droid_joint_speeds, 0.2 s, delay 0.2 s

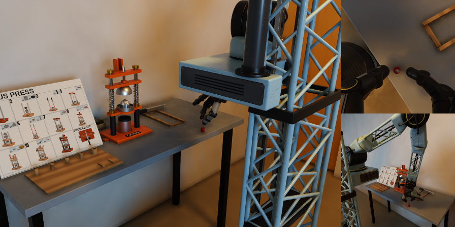R joints 77 63 30 133 2 -4 -26, 423 -213 74, 32 33 -89, 80 -60 6, 32, tips 0 -29 176, 30 123 159, 0 26 178, -30 125 157. Torso joints 616. Base. Camera -520 963 629, 66 -67 -34, -71 -71 1

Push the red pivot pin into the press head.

[-0.03, 0.17, -0.05, -0.10, -0.05, -0.06, -0.03, 0.79, 0.000, 0.000, 0.000, 0.000, 0.000, 0.000, 0.000, 0.000, 0.000, 0.000, 0.000, 0.000, 0.000, 0.000, 0.000, 0.00]
